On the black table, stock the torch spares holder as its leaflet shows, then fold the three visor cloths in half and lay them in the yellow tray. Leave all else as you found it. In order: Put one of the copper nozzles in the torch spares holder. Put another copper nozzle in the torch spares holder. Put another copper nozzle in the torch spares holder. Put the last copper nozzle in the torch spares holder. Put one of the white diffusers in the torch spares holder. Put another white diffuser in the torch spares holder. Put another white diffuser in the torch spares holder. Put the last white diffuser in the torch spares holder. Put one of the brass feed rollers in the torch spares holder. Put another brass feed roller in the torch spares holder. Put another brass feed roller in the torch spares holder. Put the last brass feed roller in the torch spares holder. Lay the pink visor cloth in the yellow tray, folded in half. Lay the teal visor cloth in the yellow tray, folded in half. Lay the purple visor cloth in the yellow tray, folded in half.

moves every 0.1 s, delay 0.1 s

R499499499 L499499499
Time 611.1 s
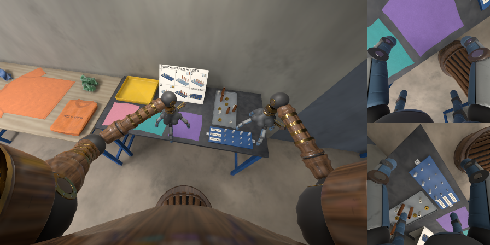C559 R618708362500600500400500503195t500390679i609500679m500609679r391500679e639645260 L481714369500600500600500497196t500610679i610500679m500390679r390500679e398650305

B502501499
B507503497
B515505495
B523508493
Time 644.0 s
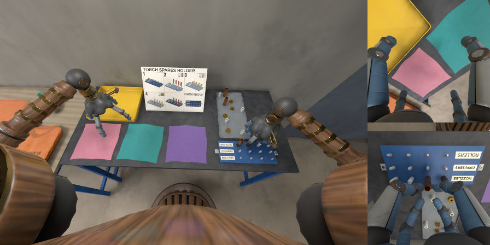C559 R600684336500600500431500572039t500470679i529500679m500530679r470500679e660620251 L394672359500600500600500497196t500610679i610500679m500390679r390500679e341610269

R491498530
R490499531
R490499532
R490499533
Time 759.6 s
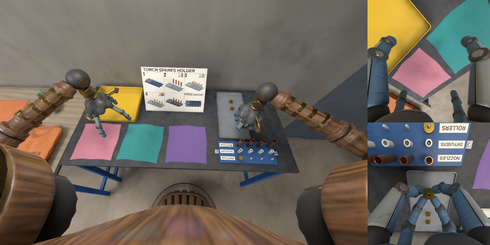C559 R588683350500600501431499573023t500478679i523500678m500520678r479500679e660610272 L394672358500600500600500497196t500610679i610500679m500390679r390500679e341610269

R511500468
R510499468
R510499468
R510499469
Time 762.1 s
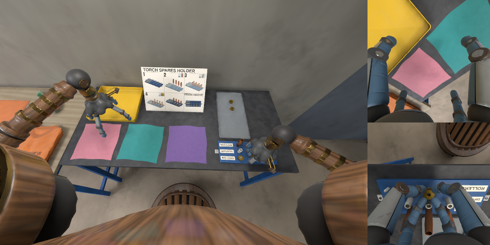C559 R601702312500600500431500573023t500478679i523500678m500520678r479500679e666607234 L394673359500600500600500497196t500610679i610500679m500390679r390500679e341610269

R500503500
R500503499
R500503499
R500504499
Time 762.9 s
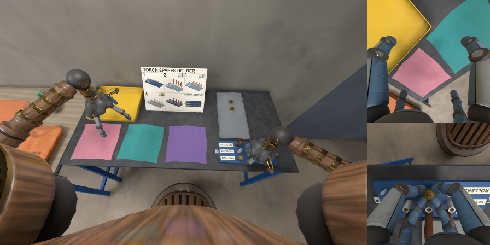C559 R601705312500600500431500573023t500478679i523500678m500520678r479500678e665608234 L394673359500600500600500497196t500610679i610500679m500390679r390500679e341610269

R500504499
R500503499
R500502499
R500501499
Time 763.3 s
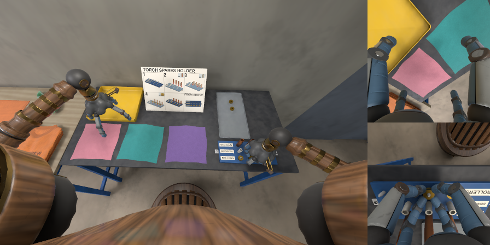C559 R601707312500600500431500573023t500478679i523500678m500520678r479500678e665609234 L394673359500600500600500497196t500610679i610500679m500390679r390500679e341610269

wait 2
Rt500506497i493499497m500494497r507499497
Rt500500501i499500500m500499500r501500500
Rt500499500i501500500m500501500r499500500
Rt500498500i502500500m500501500r499500500
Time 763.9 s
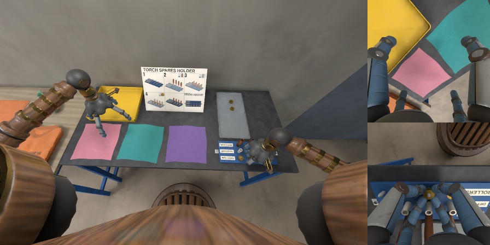C559 R601707312500600500431500572025t500477679i524500679m500521679r478500679e665609235 L394673359500600500600500497196t500610679i610500679m500390679r390500679e342610269

Rt500498499i502500499m500502499r498500499
R501501499t500497500i503500500m500503500r497500500
Rt500497500m500503500r497499500
hold
Rt500497500i502499500r498499500
Rr498500500
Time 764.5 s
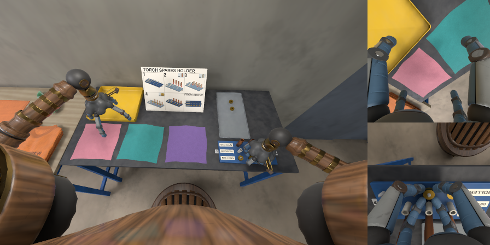C559 R601707312500600500431500573032t500473678i527500678m500525678r475500678e665609234 L394673359500600500600500497196t500610679i610500679m500390679r390500679e342610269

Ri502499500
Rr499500500
Ri500501500m500501500r501500500
R500495499r500501500
R500487499t500498500i501501500m500504500r498500500
R500480499t500497501i503500501m500506501r495500501
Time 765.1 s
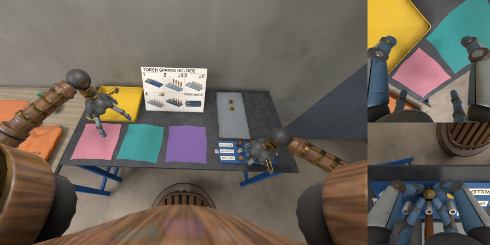C559 R601705312500600500431500572035t500471678i528500678m500526678r474500678e666608234 L394673359500600500600500497196t500610679i610500679m500390679r390500679e341610269

R500476499t500497501i504500501m500506501r494500501
R500474499
R500474499m500502500
R500473502
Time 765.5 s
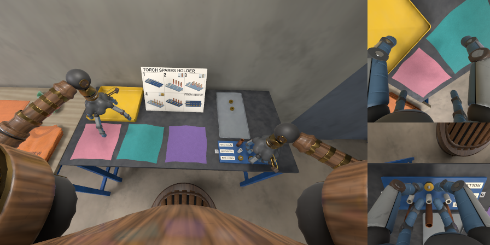C559 R601694312500600500431500573043t500469679i532500679m500531679r468500679e668603234 L394673359500600500600500497196t500610679i610500679m500390679r390500679e341610269

R499474507
R498479514
R497486523
R497492530
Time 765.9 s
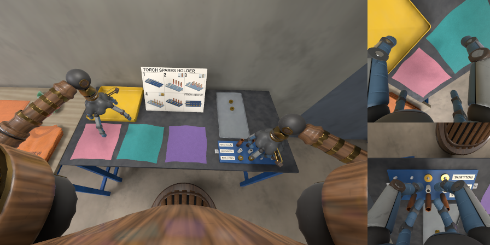C559 R600685319500600500431500573043t500469679i532500679m500532679r468500679e669599241 L394673359500600500600500497196t500610679i610500679m500390679r390500679e341610269

R496497533
R496499534
R496500534
R495499534
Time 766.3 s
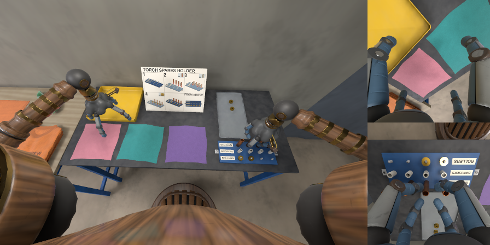C559 R599684333500600499431500573043t500469679i532500679m500532679r468500679e667601256 L394673358500600500600500497196t500610679i610500679m500390679r390500679e341610269

R495499535
R496499536
R496500536
R496500537e491500534
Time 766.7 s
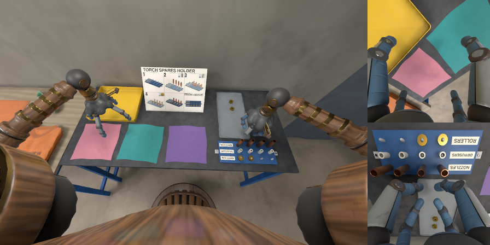C559 R597684350500600499431501573043t500469679i532500679m500532679r468500679e664603271 L394673358500600500600500497196t500610679i610500679m500390679r390500679e341610269

R495499536e490498534
R495498536
R496499536
R496500536
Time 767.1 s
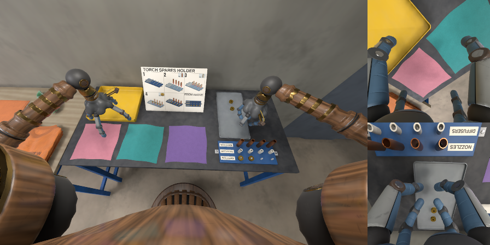C559 R595684364500600499431501572043t500469679i532500679m500532679r468500679e660602282 L394672358500600500600500497196t500610679i610500679m500390679r390500679e341610269

R496499536
R496499535e485497530
R496499535e485496529
R496499534e484497528
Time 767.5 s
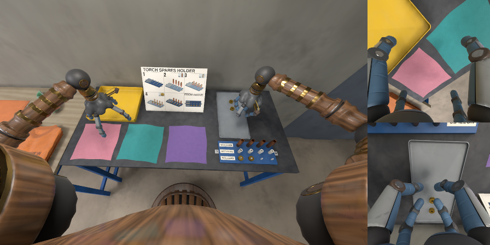C559 R593684380500600499431501572043t500469679i532500679m500532679r468500679e654602294 L394673358500600500600500497196t500610679i610500679m500390679r390500679e341610268

R496499533e483498527
R496502532e482499526
R496507530e481501524
R497513526
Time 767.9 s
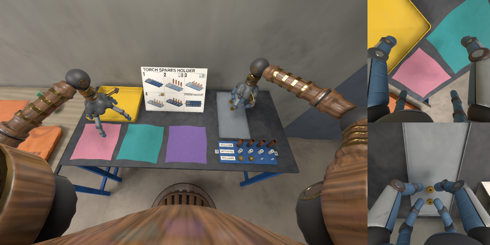C559 R591685395500600499431501572043t500469679i532500679m500532679r468500679e647600306 L395672358500600500600500497196t500610679i610500679m500390679r390500679e341610268

R498519519
R499524512
R500526508
R501526504
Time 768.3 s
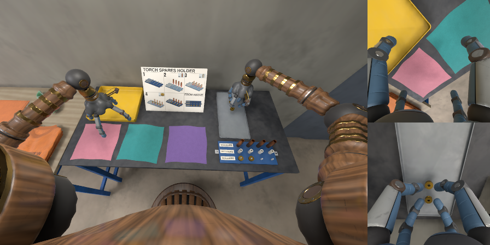C559 R590695404500600499431501572043t500469679i532500679m500532679r468500679e638605313 L395673358500600500600500497196t500610679i610500679m500390679r390500679e342610268

R500525501e491510504
R500523500
R500521499
R501517498
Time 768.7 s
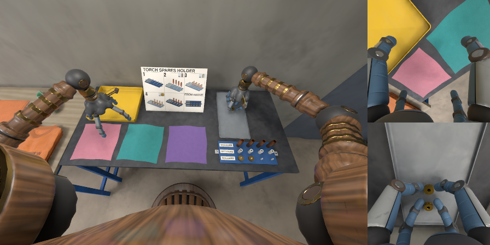C559 R590705405500600500431500572043t500469679i532500679m500532679r468500679e636609314 L395673358500600500600500497196t500610679i610500679m500390679r390500679e341610268

R501510499
R500505499
hold
hold
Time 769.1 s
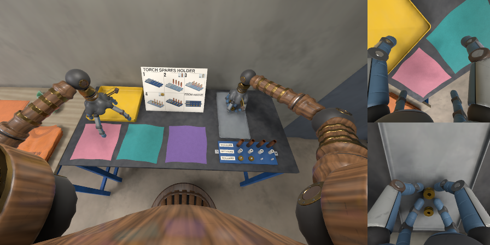C559 R590709405500600500431500572043t500469679i532500679m500532679r468500679e635611314 L395673358500600500600500497196t500610679i610500679m500390679r390500679e341610268

Rt500505500i495500500m500495500r506500500
hold
Rt500506500i495500500m500495500
Rt500505500i495500500m500495500r506500500
Rt500505500i495500500m500495500r506500500
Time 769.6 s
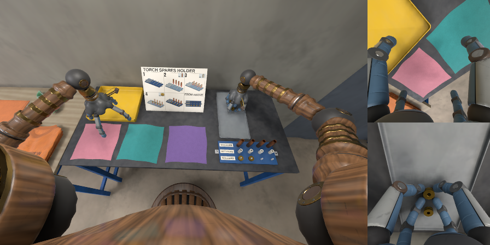C559 R590709405500600500431500572034t500474679i527500679m500527679r473500679e635611314 L395673358500600500600500497196t500610679i610500679m500390679r390500679e342610268

Rt500505500i495500500m500495500r506500500
Ri494500500m500494500r506500500
Rt500502498i497500498m500497498r503500498
Rt500506496i491500495m500491495r508500495
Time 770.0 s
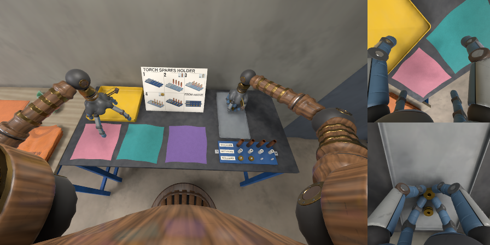C559 R590709405500600500431500572026t500478680i524500680m500524680r478500680e635611314 L395673358500600500600500497196t500610679i610500679m500390679r390500679e342610268

Rt500510494i486500492m500486492r514500492
Rt500511495i485500492m500485492r515500492
hold
hold
R501493499
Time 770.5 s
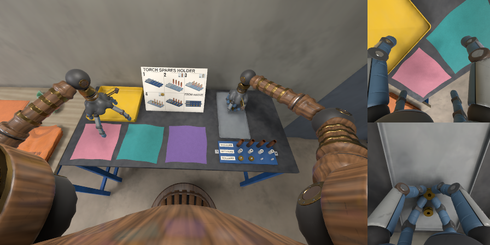C559 R590709405500600500431500572024t500479679i523500679m500523679r480500679e635612314 L395673358500600500600500497196t500610679i610500679m500390679r390500679e342610268

R501485499
R501479499
R500478498e504488503
R501477498
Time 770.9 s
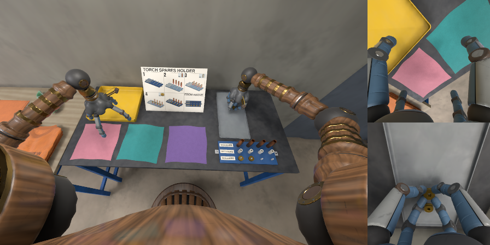C559 R590703404500600500431500573024t500479679i523500679m500522679r480500679e637608313 L395673358500600500600500497196t500610679i610500679m500390679r390500679e341610268

R501477498
R501476496
R502475493
R503476490
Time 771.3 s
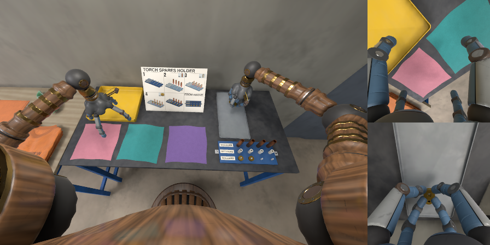C559 R590694404500600500431500573024t500479679i523500679m500522679r480500679e639605313 L395673358500600500600500497196t500610679i610500679m500390679r390500679e341610268

R504478486e510490494
R505482480e513490490
R508487476
R508493473
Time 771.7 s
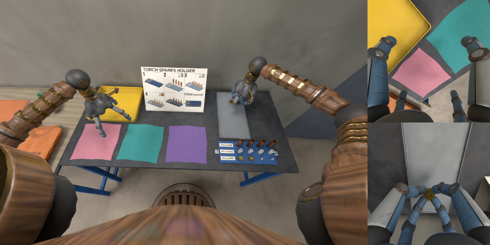C559 R592685398500600501431500573024t500479679i523500679m500522679r480500679e645600308 L395672358500600500600500497196t500610679i610500679m500390679r390500679e341610268

R509497471
R509499470
R509499469e513500479
R508500469e513499478
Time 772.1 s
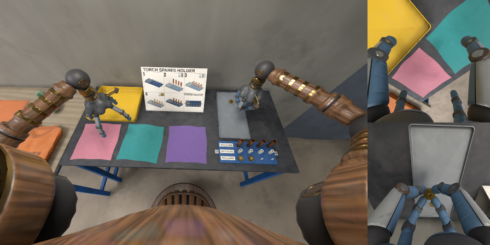C559 R595683386500600501431500573024t500479679i523500679m500522679r480500679e652601298 L394672358500600500600500497196t500610679i610500679m500390679r390500679e341610268

R509499469m501486493r514499493
R509500468
R509500468
R509499468
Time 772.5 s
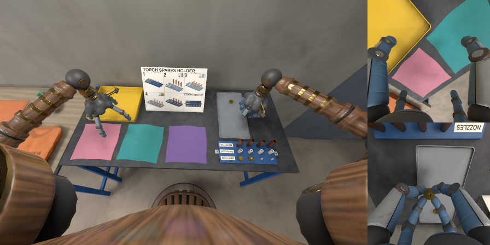C559 R599683372500600501431500573024t500479679i523500679m500522679r480500679e658601286 L394672358500600500600500497196t500610679i610500679m500390679r390500679e341610268

R509499468e510499475
R509499468e510497475
R509499468e509497474
R509500468e508498473
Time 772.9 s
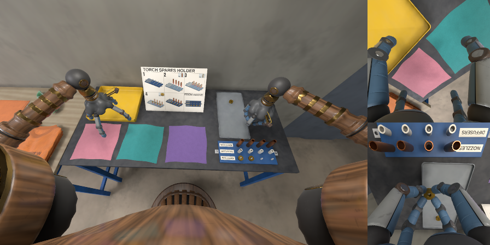C559 R603683359500600501431500573024t500479679i523500679m500522679r480500679e663601274 L394672358500600500600500497196t500610679i610500679m500390679r390500679e341610269

R509500468
R509499468
R508499469
R508500469
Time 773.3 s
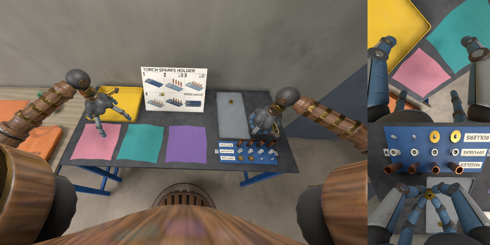C559 R607683345500600501431500573024t500479679i523500679m500522679r480500679e667600260 L394672358500600500600500497196t500610679i610500679m500390679r390500679e341610269

R508499470
R508499470
R508500470
R508500471e503492473
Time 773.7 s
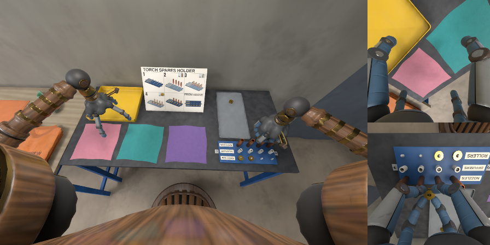C559 R611683332500600501431500572024t500479679i523500679m500522679r480500679e669599246 L394672358500600500600500497196t500610679i610500679m500390679r390500679e341610269

R508500472
R508501473
R507504474
R506509477e501488483
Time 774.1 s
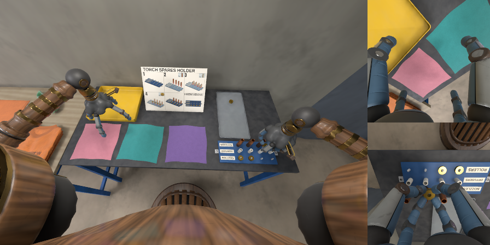C559 R614683320500600501431500573024t500479679i523500679m500522679r480500679e669596233 L394672358500600500600500497196t500610679i610500679m500390679r390500679e341610269

R505514480e504480492
R504518487e505480502
R502520492e504486509
R501520496e502496508
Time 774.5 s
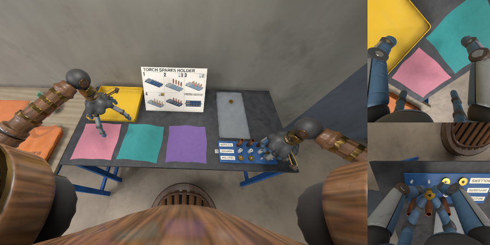C559 R617690313500600500431500573024t500479679i523500679m500522679r480500679e671590228 L394672359500600500600500497196t500610679i610500679m500390679r390500679e341610270

R500519498i485501493m502486493r514498493
R499518498
R500516498
R500509499
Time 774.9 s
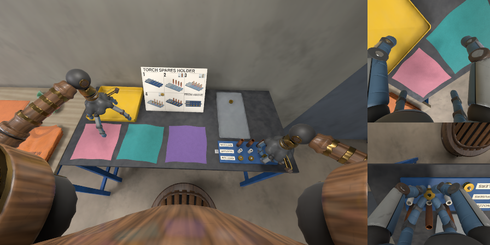C559 R617699311500600500431500573024t500479679i523500679m500522679r480500679e670591230 L394673359500600500600500497196t500610679i610500679m500390679r390500679e341610269

R500502500500500500500
hold
hold
R499500498
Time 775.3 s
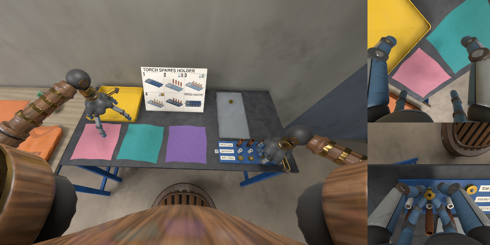C559 R617701311500600500431500572024t500479679i523500679m500522679r480500679e670593230 L394673359500600500600500497196t500610679i610500679m500390679r390500679e341610269

R499502498
R500503499
R500503499
R500503499
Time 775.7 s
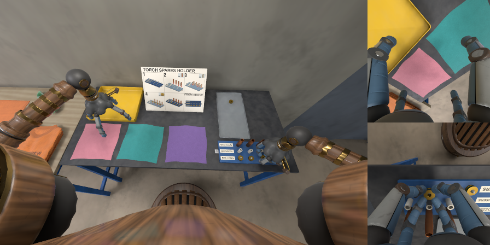C559 R617703311500600500431500573024t500479679i523500679m500522679r480500679e670594230 L394673359500600500600500497196t500610679i610500679m500390679r390500679e341610269

R500503499
R500503499
R500504499
R500504499
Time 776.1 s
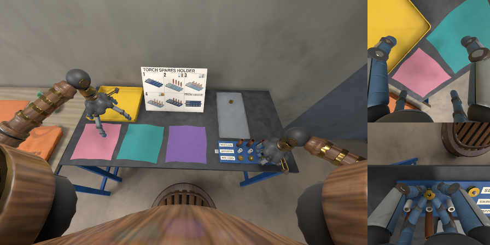C559 R617704311500600500431500572024t500479679i523500679m500522679r480500679e670594230 L394673359500600500600500497196t500610679i610500679m500390679r390500679e341610269

R500504499
R500504499
R499504499
R499503499
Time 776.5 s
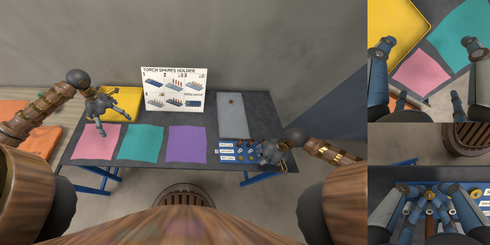C559 R617707311500600500431500573024t500479679i523500679m500522679r480500679e669596231 L394673359500600500600500497196t500610679i610500679m500390679r390500679e341610269

R500502499
R500501499
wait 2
R500501499t500505497i492500496m501493496r507499496
Rt500501500i499500500m500499500r501500500
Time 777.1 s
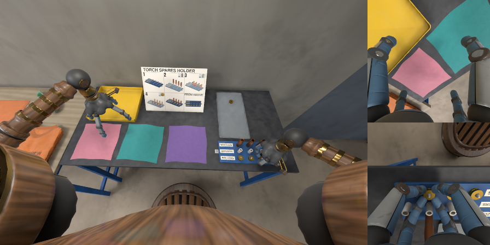C559 R617707311500600500431500572024t500479679i523500679m500523679r480500679e669596231 L394673359500600500600500497196t500610679i610500679m500390679r390500679e341610269

Rt500499500i501500500m500501500r499500500
Rt500498500i502500500m500501500r498500500
Rt500498500i502500500m500502500r498500500
Rt500497500i503500500m500503500r497500500
Rt500496500i505500500m500504500r496500500
Rt500495500m500505500r496500500
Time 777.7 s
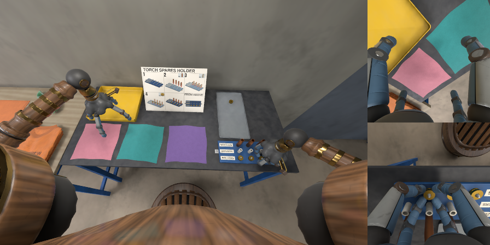C559 R617707311500600500431500572029t500476678i525500679m500525679r477500679e669596231 L394673359500600500600500497196t500610679i610500679m500390679r390500679e341610269

Ri504500500r496500500
Rt500497501i503500501
Rm501502501
Rt500499500i500499500m500499500r501500500
Rt500504498i493500497m500493497r507500497
Rt500508496i488500494m500488494r513500494
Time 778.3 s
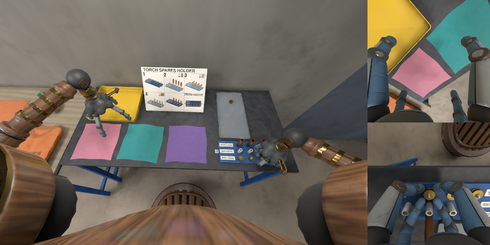C559 R617707311500600500431500572036t500473678i529500678m500528678r474500678e669596231 L394673359500600500600500497196t500610679i610500679m500390679r390500679e341610269

Rt500509496i487500494m500487494r513500494
R500494499t500505498i492500496m500492496r508500496
R500485499t500498501i499500500m500499500r500500499
R500478499t500493502i506500502m500507502r492500502
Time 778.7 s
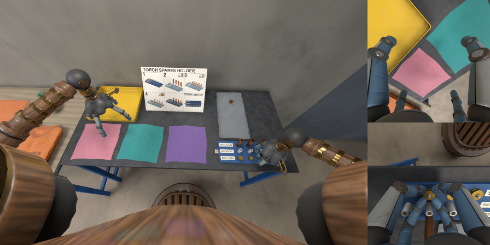C559 R617707311500600500431500573025t500478676i523500676m500523676r479500676e669596230 L394673359500600500600500497196t500610679i610500679m500390679r390500679e341610269

R500476499t500491502i508500503m500509503r489500503
R500474499t500493502i508500503m500509503r490500503
R500473499m500505502r495500502
R499473502i502500500
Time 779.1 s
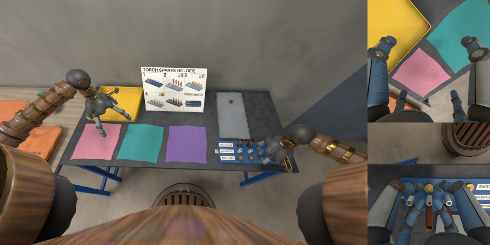C559 R617695311500600500431500572043t500469679i531500679m500531679r469500679e671588229 L394673359500600500600500497196t500610679i610500679m500390679r390500679e341610269

R497474508
R496479516
R494487524
R493493530
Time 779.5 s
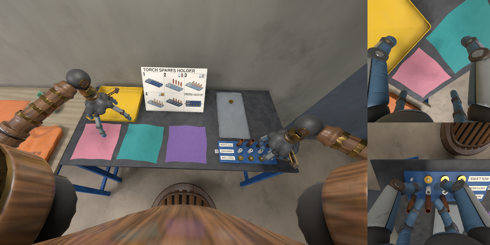C559 R616685317500600500431500573044t500468679i532500679m500532679r468500679e672585236 L394673359500600500600500497196t500610679i610500679m500390679r390500679e341610270

R492497533
R492499533
R492499533e497504538
R492499535e496503539
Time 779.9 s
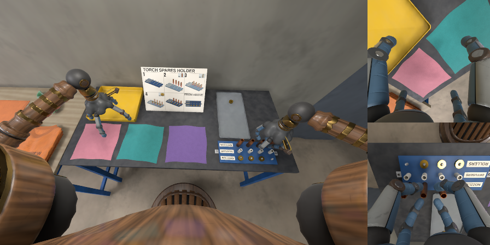C559 R612684331500600499431500573044t500468679i532500679m500532679r468500679e672587252 L394673358500600500600500497196t500610679i610500679m500390679r390500679e341610269

R491500535
R490499536
R491499536
R491499536
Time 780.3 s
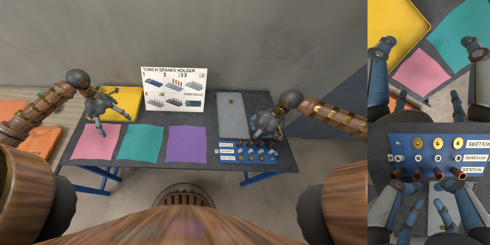C559 R608684347500600499431500572044t500468679i532500679m500532679r468500679e668589268 L394672358500600500600500497196t500610679i610500679m500390679r390500679e341610269

R491499537e489503536
R491499537e488501536
R491500537e487501535
R491499537
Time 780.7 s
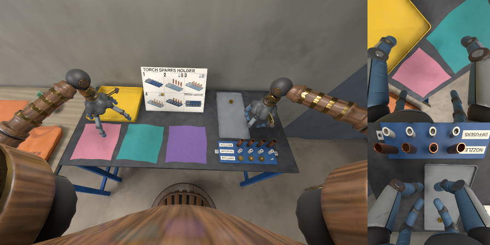C559 R605684362500600499431501573044t500468679i532500679m500532679r468500679e665590280 L394672358500600500600500497196t500610679i610500679m500390679r390500679e341610269

R491499537
R491499537
R492499537
R492499536e481500532
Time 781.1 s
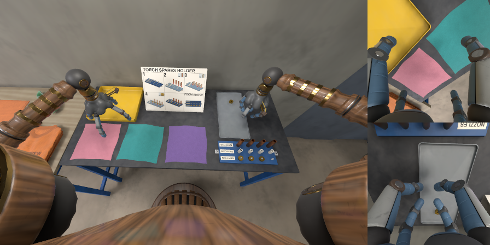C559 R600684381500600499431501572044t500468679i532500679m500532679r468500679e656591297 L394672358500600500600500497196t500610679i610500679m500390679r390500679e341610268

R491499535e480499531
R491499535e479500530
R492499535e478501529
R492499534e477501528
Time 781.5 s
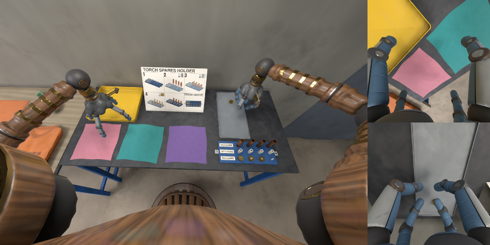C559 R597684395500600499431501572044t500468679i532500679m500532679r468500679e649591307 L394673358500600500600500497196t500610679i610500679m500390679r390500679e341610268

R492499533e476501527
R493501532e475502526
R493505530e474504525
R494512526e474507522
